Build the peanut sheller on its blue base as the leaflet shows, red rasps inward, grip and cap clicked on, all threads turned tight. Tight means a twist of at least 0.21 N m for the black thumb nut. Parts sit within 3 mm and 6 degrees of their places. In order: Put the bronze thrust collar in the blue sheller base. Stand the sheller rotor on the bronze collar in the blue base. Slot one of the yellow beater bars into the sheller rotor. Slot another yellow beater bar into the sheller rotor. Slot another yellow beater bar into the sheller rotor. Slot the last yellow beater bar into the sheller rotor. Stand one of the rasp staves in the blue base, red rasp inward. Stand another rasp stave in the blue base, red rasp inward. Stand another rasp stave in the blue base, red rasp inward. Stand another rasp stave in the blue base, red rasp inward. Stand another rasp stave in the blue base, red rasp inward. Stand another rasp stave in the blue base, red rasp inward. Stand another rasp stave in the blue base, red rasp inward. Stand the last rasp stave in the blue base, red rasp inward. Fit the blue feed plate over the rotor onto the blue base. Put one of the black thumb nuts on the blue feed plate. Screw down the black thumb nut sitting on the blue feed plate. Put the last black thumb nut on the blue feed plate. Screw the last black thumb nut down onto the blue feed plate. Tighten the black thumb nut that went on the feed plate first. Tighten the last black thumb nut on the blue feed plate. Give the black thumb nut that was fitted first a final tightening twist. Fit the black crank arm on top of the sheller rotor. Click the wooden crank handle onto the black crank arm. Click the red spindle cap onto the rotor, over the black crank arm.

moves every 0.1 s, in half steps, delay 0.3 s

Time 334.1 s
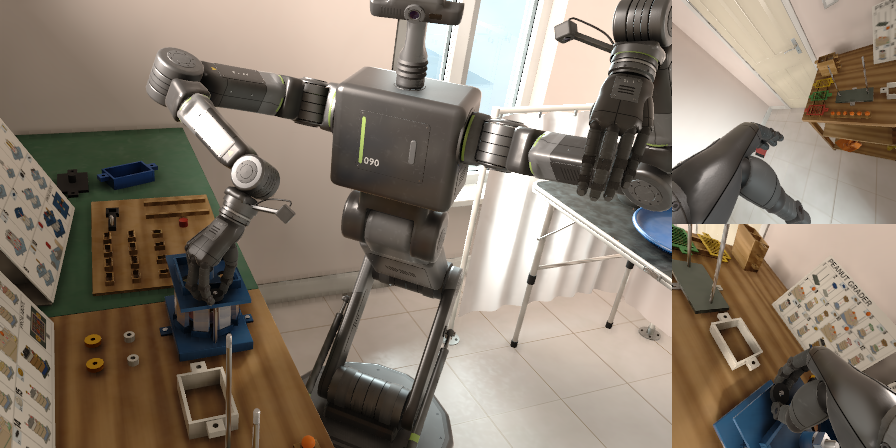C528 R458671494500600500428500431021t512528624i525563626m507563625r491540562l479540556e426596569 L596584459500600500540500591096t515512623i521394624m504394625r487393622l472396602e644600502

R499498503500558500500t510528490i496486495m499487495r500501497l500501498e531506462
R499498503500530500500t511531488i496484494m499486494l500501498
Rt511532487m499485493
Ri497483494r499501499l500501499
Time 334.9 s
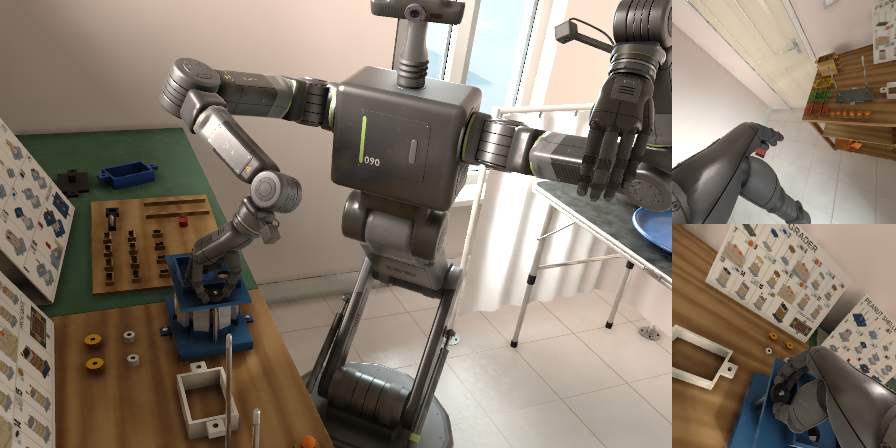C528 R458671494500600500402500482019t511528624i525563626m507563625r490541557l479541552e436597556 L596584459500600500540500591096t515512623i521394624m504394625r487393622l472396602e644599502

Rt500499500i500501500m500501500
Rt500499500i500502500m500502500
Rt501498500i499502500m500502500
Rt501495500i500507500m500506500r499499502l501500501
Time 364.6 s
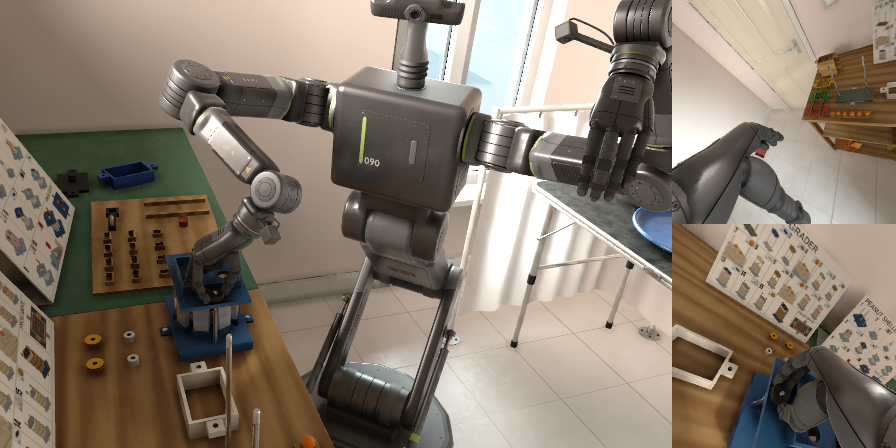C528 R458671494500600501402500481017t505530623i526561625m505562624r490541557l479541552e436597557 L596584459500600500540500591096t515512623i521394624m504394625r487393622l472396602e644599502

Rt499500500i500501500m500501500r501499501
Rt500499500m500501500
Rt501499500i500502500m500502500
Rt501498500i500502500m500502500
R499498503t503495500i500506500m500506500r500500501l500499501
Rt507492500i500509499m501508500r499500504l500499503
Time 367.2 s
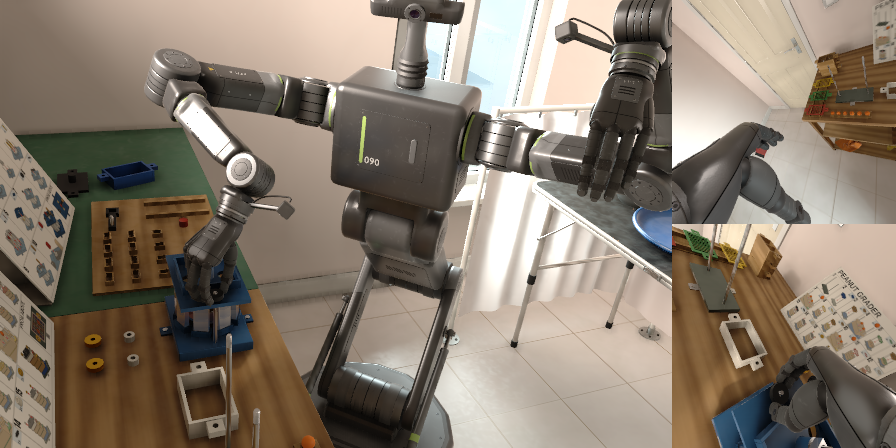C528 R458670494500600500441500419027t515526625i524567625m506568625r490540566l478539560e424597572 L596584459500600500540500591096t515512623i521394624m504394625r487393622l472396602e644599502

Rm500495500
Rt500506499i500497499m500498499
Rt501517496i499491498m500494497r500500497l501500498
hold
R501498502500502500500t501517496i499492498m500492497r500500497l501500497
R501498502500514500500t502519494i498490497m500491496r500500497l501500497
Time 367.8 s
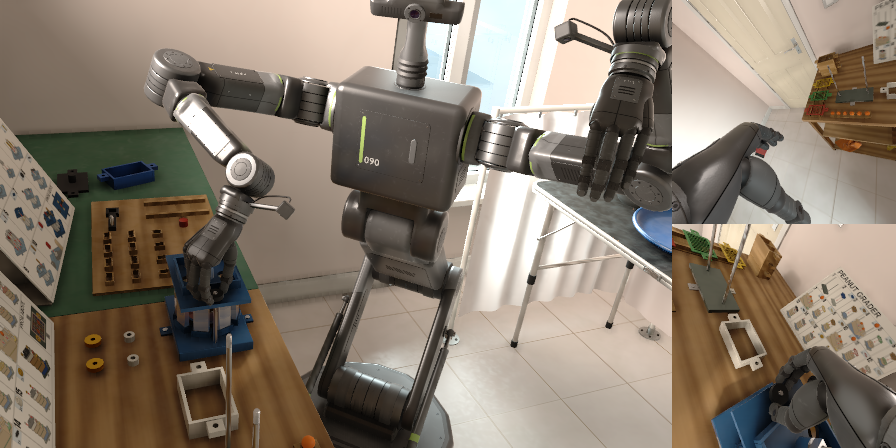C528 R458670494500600500441500419024t515526624i524565625m506563625r490540566l478539560e424597572 L596584459500600500540500591096t515512623i521394624m504394625r487393622l472396602e644599502

R501498502500526500500t502522492i498488496m500490495r500500497
R499498503500534500500t503522493r500500497l500500498
R499498503500536500500t504523492i498487496m499488495r500500497l500500498e520494472
R499498503500538500500t506526491i498487496m499486495l500500498
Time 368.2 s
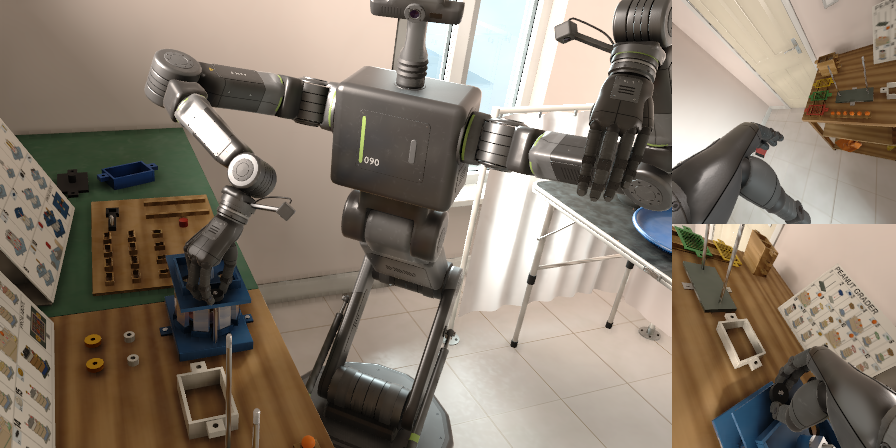C528 R458670494500600500436500423021t514528624i524564625m506563625r490540562l479539556e425597571 L596584459500600500540500591096t515512623i521394624m504394625r487393622l472396602e644599502

R499498503500538500500t508530489i498486496m499485494r500501497l500501498
R499498503500536500500t510533487i497485495m499483493l500501498
R499498504500536500500t512533487m499483492r500501498
R499498504500536500500t514532487r500501498l500501499
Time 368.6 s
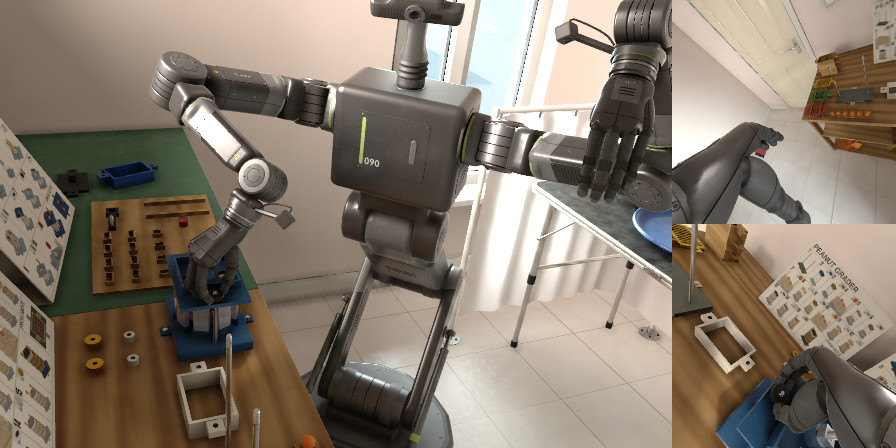C528 R458670494500600500419500441020t510528624i524562625m506563625r490540559l479539554e428596566 L596585459500600500540500592096t515512623i521394624m504394625r487393622l472396602e644600502

R499498504500538500500t516532487m499482492l500501499e523500473
R499498504500538500500
R499498504502536499500t519532487r499502499l500501499
R501498502500524500500t520532487i497484494m500484492
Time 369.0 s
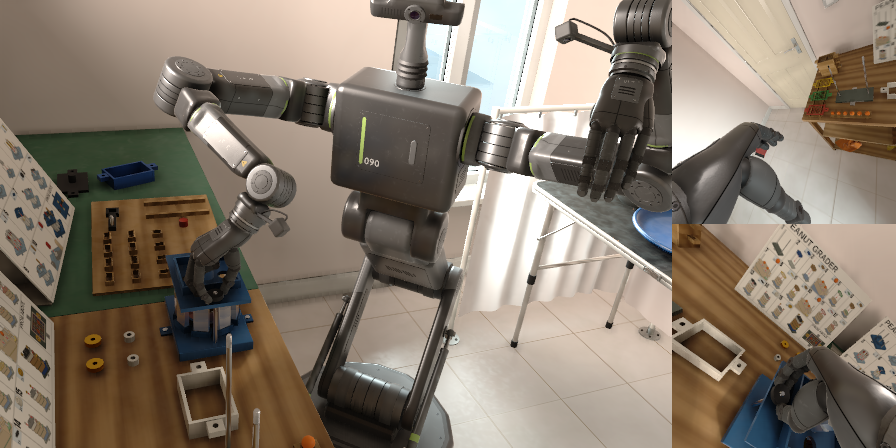C528 R458670494500600500407500462018t506529623i524561625m506563625r490541557l478541552e432597561 L596584459500600500540500591096t515512623i521394624m504394625r487393622l472396602e644600502

hold
Rt522531487i495483493
hold
Rt523532486i495482493m500486493
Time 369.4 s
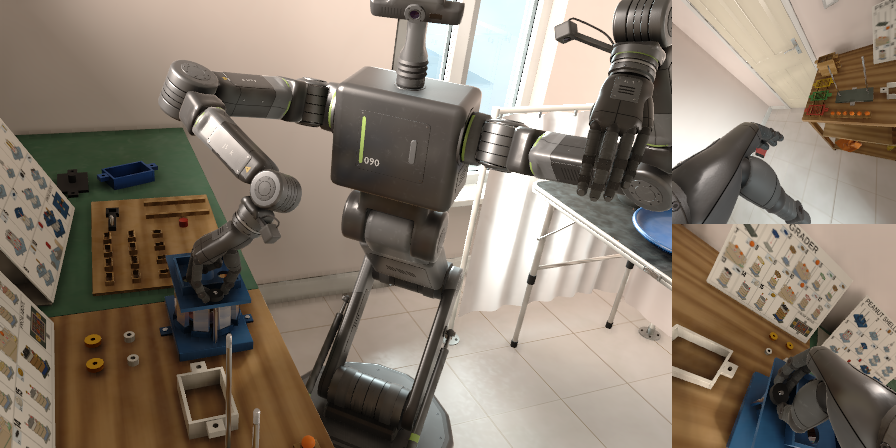C528 R458671494499600500402499481016t506530623i526562625m505561625r490543556l478542551e435598557 L596584459500600500540500591096t515512623i521394624m504394625r487393622l472396602e644600502

Rt513517496i498490497m500493497
Rt499500500i501499500m500500501
Rt499499500i501500500m500501500
Rt500499500i500501500m500501500
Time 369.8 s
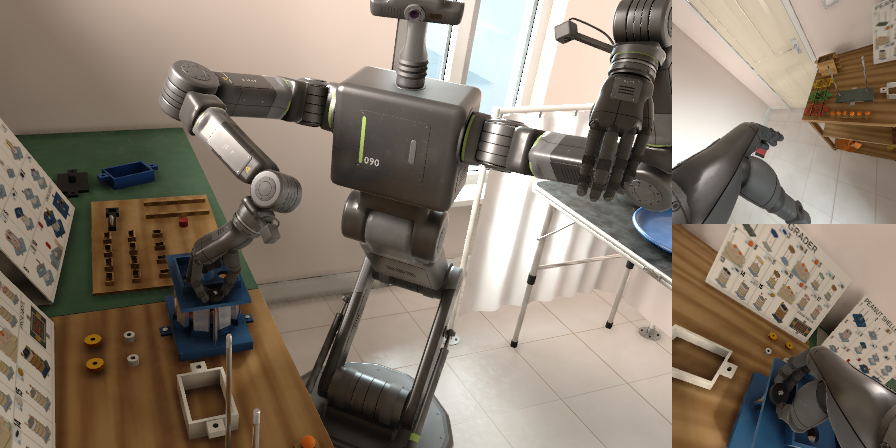C528 R458671494499600500402499481017t507530623i525563625m505560624r490543556l478542551e435598557 L596584459500600500540500591096t515512623i521394624m504394625r487393622l472396602e644600502

Rt502498500i500502500m500502499
Rt502498500i500503500m500502500
Rt506492501i500509500m501509500r500498504l500499503
R499498503t509491501i498509500m501511500r500499504
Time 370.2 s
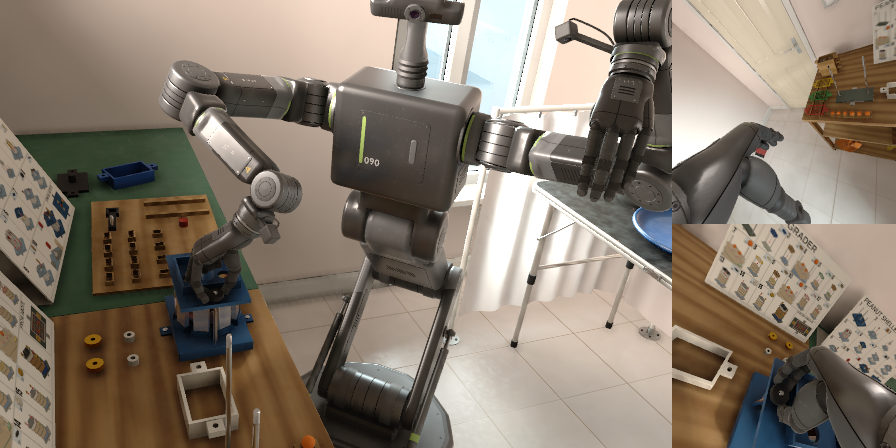C528 R458670494499600500402500482020t504528623i526564625m505563625r490543556l478542551e435598556 L596584459500600500540500591096t515512623i521394624m504394625r487393622l472396602e644600502

Rt508494501i498506500m502510500r500498507l501498506
Rt505498501m501503500r500500504l501499503
Rt502501500r500500504l500500503
Rm500498500r500500502l500500502
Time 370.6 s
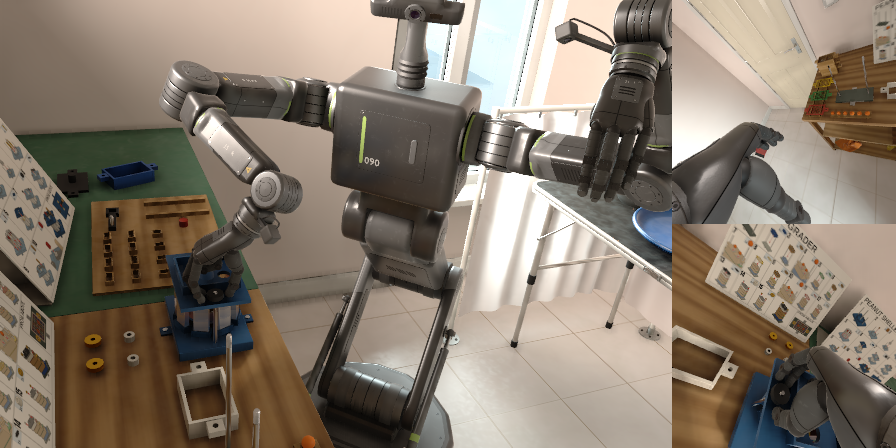C528 R458670494500600500402500482037t511520624i525573625m505572625r490542559l478541553e436598556 L596585459500600500540500591096t515512623i521394624m504394625r487393622l472396602e644600502

Rr500500502
Rr500500502
Rl501500501
Rr500499501
hold
Rr500499501l500499501
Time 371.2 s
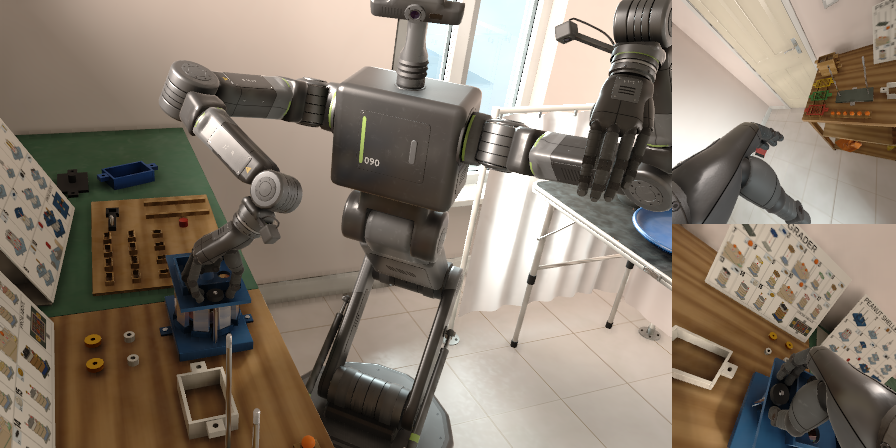C528 R458670494500600500402500482038t515521624i524573625m506573625r490541565l478540558e435598556 L596584459500600500540500591096t515512623i521394624m504394625r487393622l472396602e644600502

R499482503
R499452503500498500500
R497428510500480500500e487460530
R491418522500450500500e463452565
R486428532499426498500e446466590
R485448537501414497500e438488603
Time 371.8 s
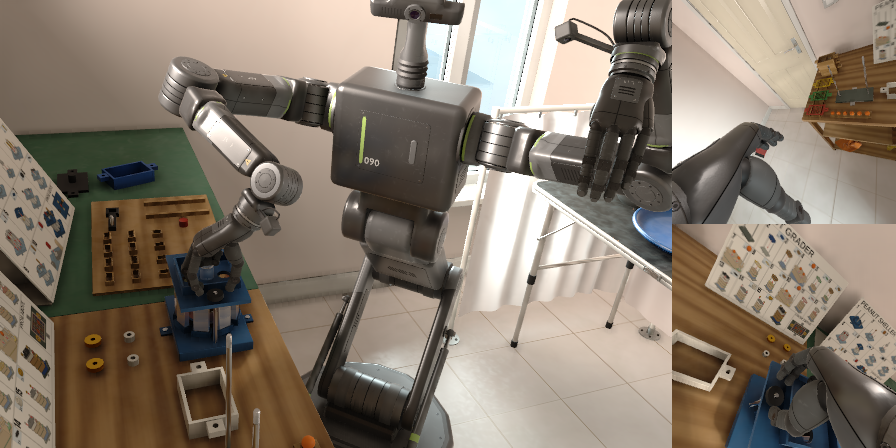C528 R458665494499600500402500480038t515521624i524573625m506573625r490540566l478539559e435596557 L596585459500600500540500591096t515512623i521394624m504394625r487393622l472396602e644600502

R485468537500410500500e440502609
R485480537500408500500
R487486536500408500500
R485490537500408500500
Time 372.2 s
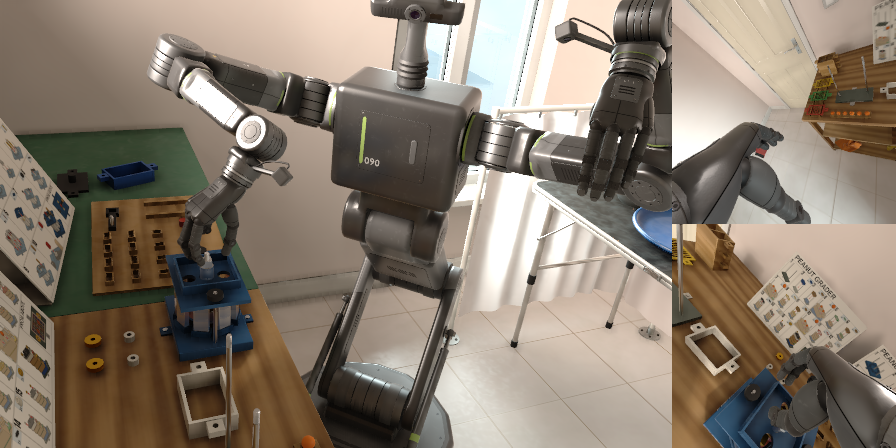C528 R456652500500600501425501434038t515521624i524573625m506573625r490540566l478539559e426589574 L596584459500600500540500591096t515512623i521394624m504394625r487393622l472396602e644600502

R485492537499410498500
R487496536499412498500e480530579
R486500534499414498500
R486502532500416500500
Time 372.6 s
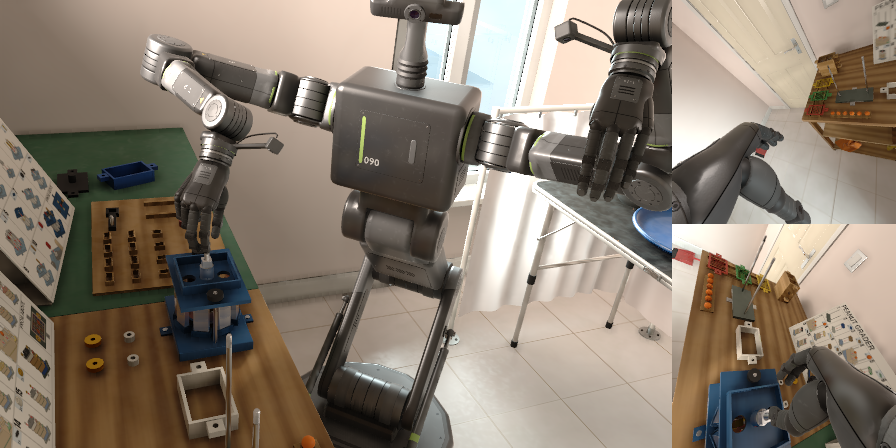C528 R453650507499600501479500402038t515521624i524573625m506573625r490540566l478539559e416595595 L596584459500600500540500591096t515512623i521394624m504394625r487393622l472396602e644600502

R487504532500416500500
R487506532500412500500
R486508534502410499500
R485512537502408499500
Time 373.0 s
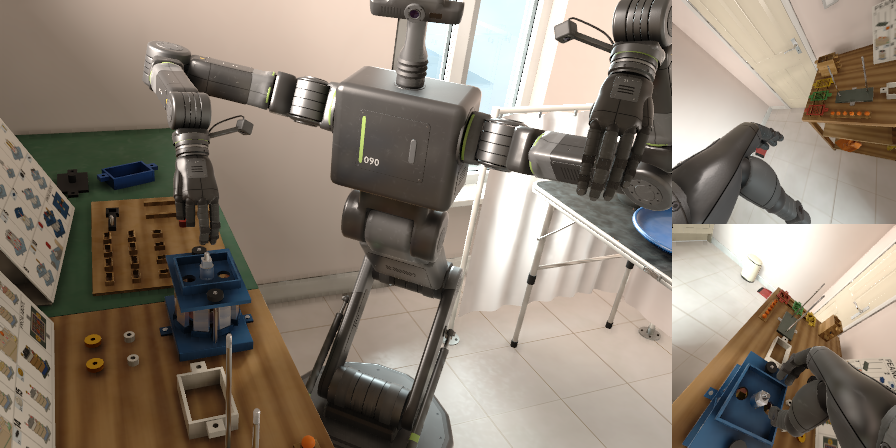C528 R451650514499600500538500408038t515521624i524573625m506573625r490540566l478539559e413601608 L596584459500600500540500591096t515512623i521394624m504394625r487393622l472396602e644600502

R487514536502406499500e499510466
R487518536502406499500e503502459
R487520536500406500500
R487528536500406500500
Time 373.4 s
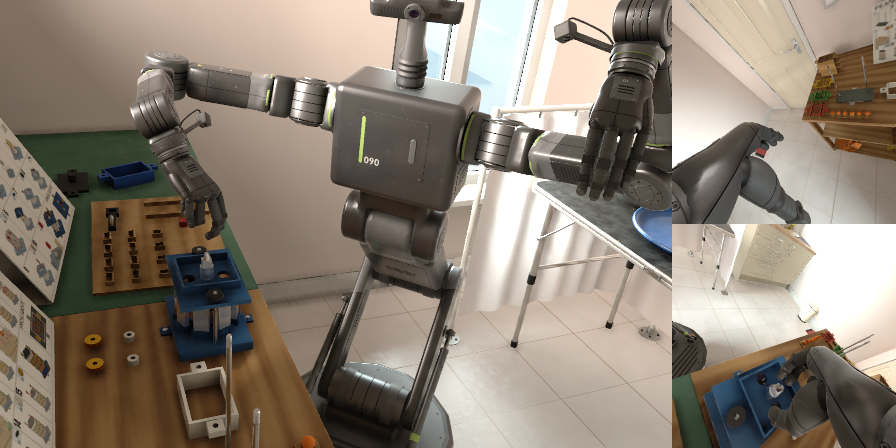C528 R448652520500600500585500447038t515521624i524573625m506573625r490540566l478539559e412606607 L595584459500600500540500591096t515512623i521394624m504394625r487393622l472396602e644600502

R489534535503410501500
R490542527503434501500
R493542517503458501500e505510471
R497530510503480501500e503506484
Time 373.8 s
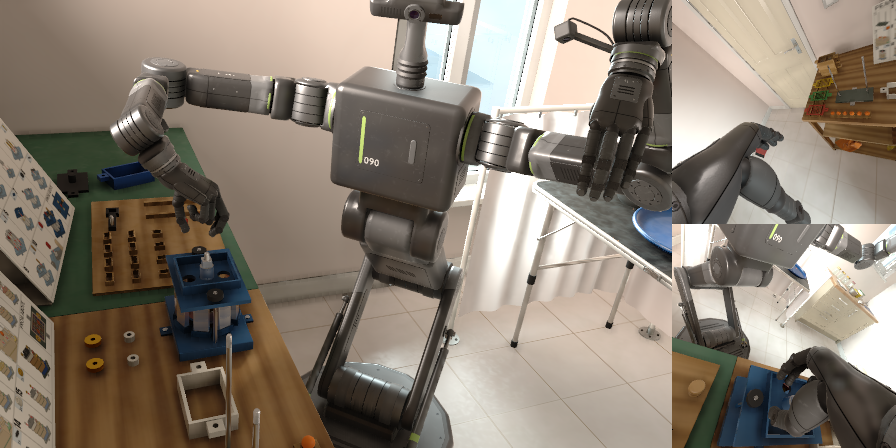C528 R445657527501600499600499510038t515521624i524573625m506573625r490540566l478539559e413608599 L596584459500600500540500591096t515512623i521394624m504394625r487393622l472396602e644600502

R499514504e502500493
R501506502
hold
hold
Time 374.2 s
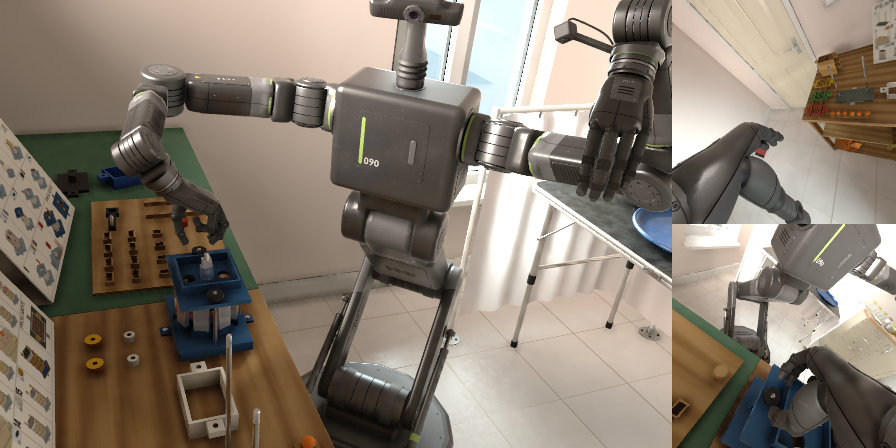C528 R444664530501600500593499536038t515521624i524573625m506573625r490540566l478539559e414610593 L595584459500600500540500591096t515512623i521394624m504394625r487393622l472396602e644600502

hold
R501512502t500502500i500497500m500497500
R501524502498498501500t501503500i499498500m500498500
R501530504t501512498i499494499m500494499r500500498l501501498
R503524503t501500500i500499500m500499500r501500500l501500500
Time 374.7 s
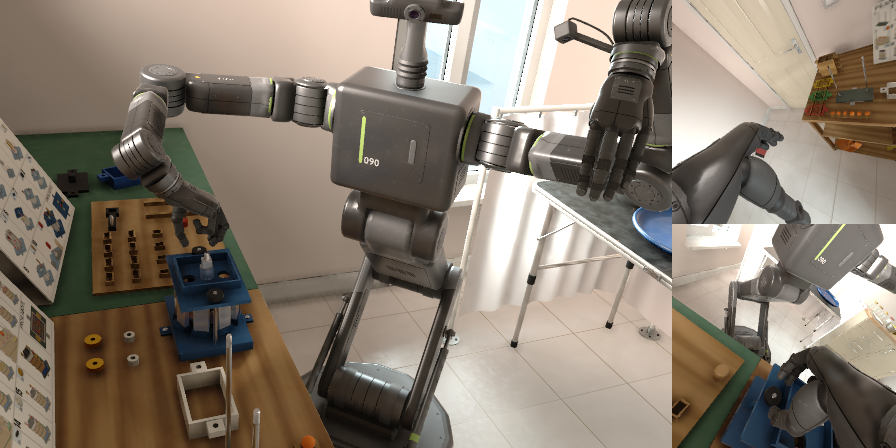C528 R444665530500600500593500536038t515521624i524573625m506573625r490540566l478539559e414610593 L595584459500600500540500591096t515512623i521394624m504394625r487393622l472396602e644600502

R514514497t501507499i500495499m500496499r500500499l501500499
R521504499t499497501i500501501m500502501r500500501l500500501
R510498522l500500501
R490498546m500502501
